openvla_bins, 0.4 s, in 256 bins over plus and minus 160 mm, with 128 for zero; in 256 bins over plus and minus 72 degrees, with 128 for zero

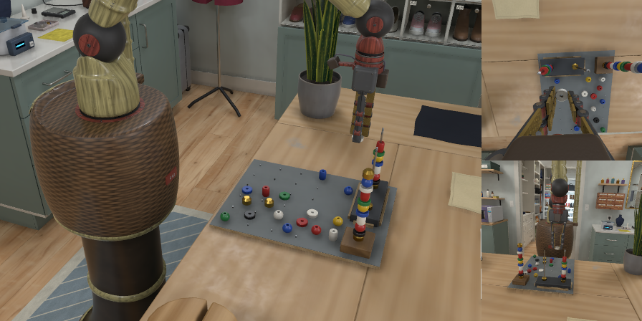R 290 -72 1268, 0 85 53, -36 50 -79, 27. Base. Camera 833, 0 -85 -53

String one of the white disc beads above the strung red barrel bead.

172 99 126 128 128 128 34 128 128 128
